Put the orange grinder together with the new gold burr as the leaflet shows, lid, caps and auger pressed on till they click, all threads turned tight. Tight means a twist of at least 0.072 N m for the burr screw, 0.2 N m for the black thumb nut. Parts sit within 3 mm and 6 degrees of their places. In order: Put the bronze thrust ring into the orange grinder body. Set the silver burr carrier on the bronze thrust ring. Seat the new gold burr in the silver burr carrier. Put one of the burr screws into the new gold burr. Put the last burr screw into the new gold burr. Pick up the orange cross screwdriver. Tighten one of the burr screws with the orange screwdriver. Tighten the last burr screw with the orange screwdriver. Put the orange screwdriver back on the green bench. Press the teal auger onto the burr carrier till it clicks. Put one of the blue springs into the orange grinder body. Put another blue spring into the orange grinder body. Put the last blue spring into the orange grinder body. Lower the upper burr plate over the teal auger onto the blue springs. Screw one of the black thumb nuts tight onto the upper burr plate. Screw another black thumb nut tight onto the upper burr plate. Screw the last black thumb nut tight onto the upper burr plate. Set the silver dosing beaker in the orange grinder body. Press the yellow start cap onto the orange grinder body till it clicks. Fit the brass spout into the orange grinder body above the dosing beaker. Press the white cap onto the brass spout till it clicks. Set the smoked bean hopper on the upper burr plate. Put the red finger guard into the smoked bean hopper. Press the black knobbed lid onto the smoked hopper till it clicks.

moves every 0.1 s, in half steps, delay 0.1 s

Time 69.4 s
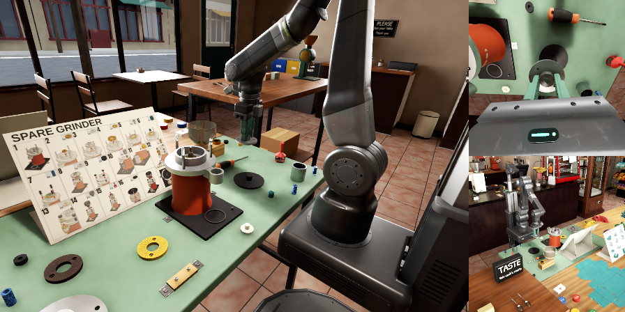C525 R514579457501600500549500587029e556461402

R424436434498454501500
R422440435498454501500
R420444434498456501500
R419450432498458501500
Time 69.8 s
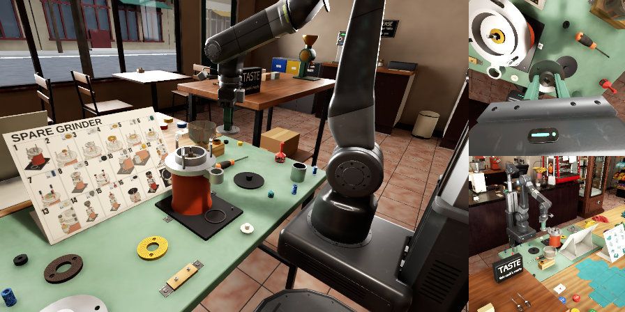C525 R498566443500600501516499599029e559459393

R416460429498458501500
R412476426498460501500
R422504435499466503500
R441542452499472503500
